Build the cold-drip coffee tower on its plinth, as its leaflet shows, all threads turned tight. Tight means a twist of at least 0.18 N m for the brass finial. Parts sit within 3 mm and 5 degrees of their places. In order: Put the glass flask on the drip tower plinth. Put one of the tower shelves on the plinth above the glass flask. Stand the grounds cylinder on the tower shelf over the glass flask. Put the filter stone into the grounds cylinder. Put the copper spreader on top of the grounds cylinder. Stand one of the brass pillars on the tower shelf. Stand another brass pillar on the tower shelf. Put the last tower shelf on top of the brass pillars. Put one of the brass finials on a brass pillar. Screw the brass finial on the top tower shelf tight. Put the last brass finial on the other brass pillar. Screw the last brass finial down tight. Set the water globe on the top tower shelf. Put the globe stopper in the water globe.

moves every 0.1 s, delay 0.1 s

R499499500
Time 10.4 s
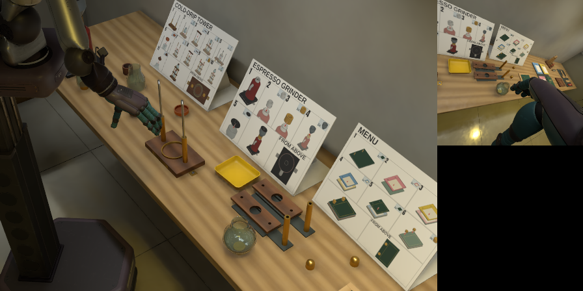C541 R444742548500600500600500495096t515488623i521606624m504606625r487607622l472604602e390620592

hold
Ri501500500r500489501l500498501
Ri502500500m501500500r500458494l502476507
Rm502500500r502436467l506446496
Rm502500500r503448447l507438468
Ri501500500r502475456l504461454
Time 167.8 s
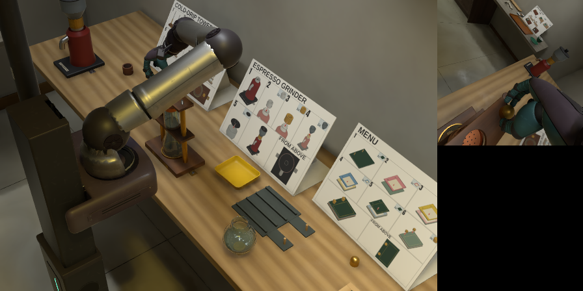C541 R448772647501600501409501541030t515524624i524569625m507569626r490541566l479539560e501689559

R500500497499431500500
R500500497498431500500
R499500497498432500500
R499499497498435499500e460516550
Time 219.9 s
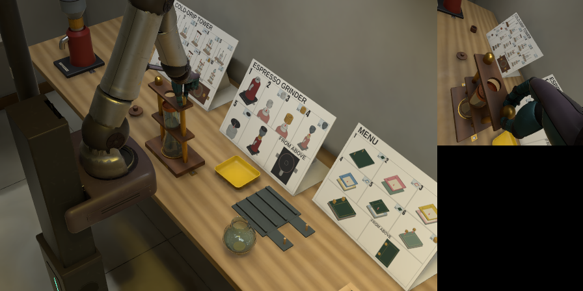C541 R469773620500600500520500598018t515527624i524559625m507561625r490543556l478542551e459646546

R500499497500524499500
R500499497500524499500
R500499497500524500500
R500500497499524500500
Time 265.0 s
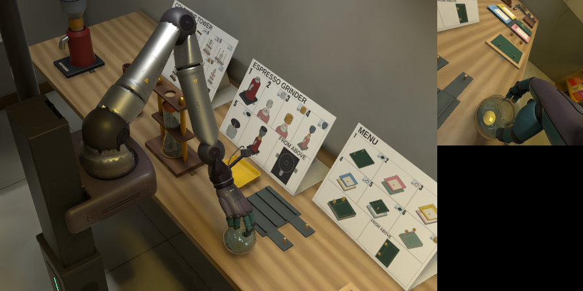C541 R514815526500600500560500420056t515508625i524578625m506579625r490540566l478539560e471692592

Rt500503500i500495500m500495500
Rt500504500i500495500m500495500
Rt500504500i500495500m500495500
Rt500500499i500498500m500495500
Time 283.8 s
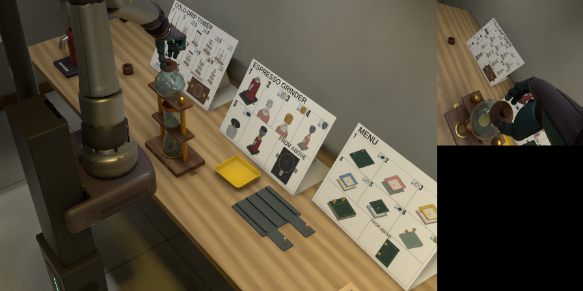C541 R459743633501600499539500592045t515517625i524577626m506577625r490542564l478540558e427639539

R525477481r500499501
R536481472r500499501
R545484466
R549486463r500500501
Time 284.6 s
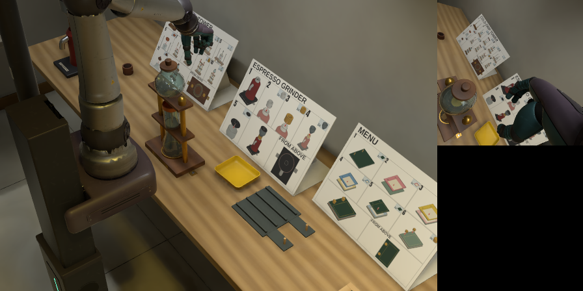C541 R482731618500600500539500592050t515514625i524579626m506579625r490541566l478539559e430638526

R520495485
hold
R504499496
hold
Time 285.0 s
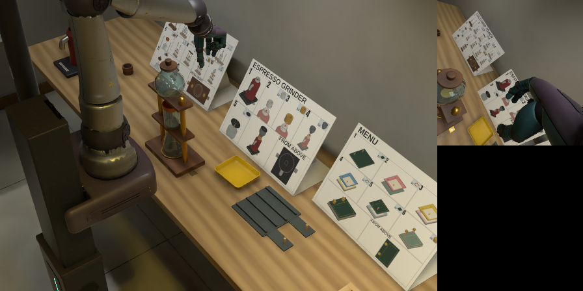C541 R490729612500600500539500592050t515514625i524579626m506579625r490541566l478539559e431638526

hold
hold
hold
hold
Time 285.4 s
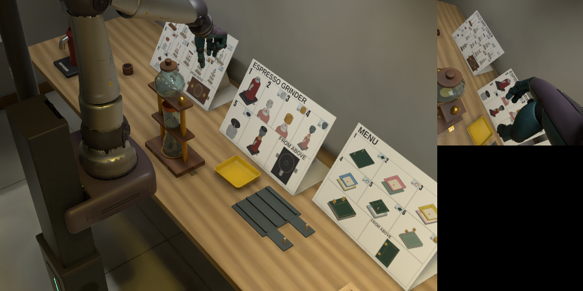C541 R490729612501600499539500592050t515514625i524579626m506579625r490541566l478539559e431638526

hold
hold
R500499498
hold
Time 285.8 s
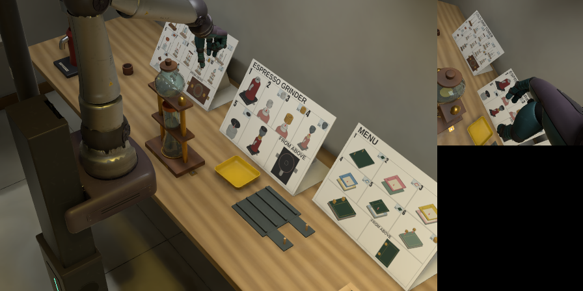C541 R490729612501600499539500592050t515514625i524579626m506579625r490541566l478539559e431638526

done
